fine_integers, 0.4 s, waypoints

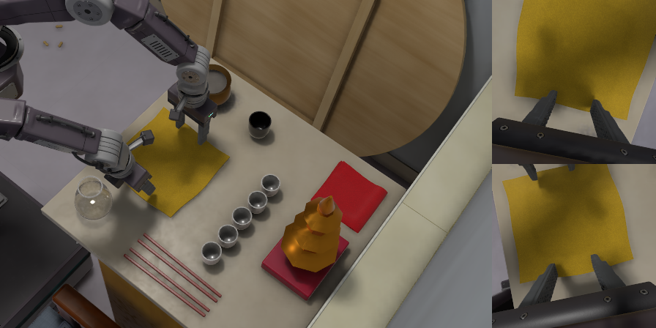R 458 221 925, 1 31 -95, 100 -3 0, 60. L 463 407 923, 0 0 -100, -100 3 0, 60. Camera 1005 -289 2324, -24 44 -87, 79 60 9
45818,22094,92512,-20884,-20225,-3311,6002,46255,40670,92319,21908,-22511,1,6001

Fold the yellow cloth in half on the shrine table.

46069,22102,90350,-20792,-20313,-3269,6001,46454,40760,90127,21803,-22601,3,6001
